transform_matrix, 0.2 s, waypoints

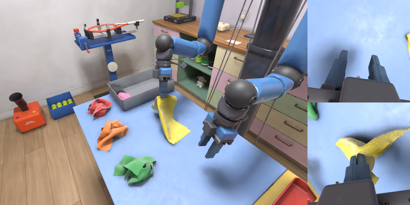R 479 -99 163, 25 30 -92, -30 -88 -37, 2. L 519 202 131, 25 -9 -97, -34 -94 0, 39. Base. Camera 850 402 607, -42 -66 -62, -83 56 -3
right matrix: 0.920 -0.304 0.246 0.479 -0.371 -0.879 0.300 -0.099 0.125 -0.368 -0.922 0.163; gripper: 0.002
left matrix: 0.908 -0.339 0.246 0.519 -0.327 -0.941 -0.091 0.202 0.262 0.002 -0.965 0.131; gripper: 0.039
base: 0.000 0.000 0.000

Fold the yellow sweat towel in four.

right matrix: 0.864 -0.388 0.320 0.484 -0.485 -0.810 0.330 -0.096 0.131 -0.441 -0.888 0.187; gripper: 0.000
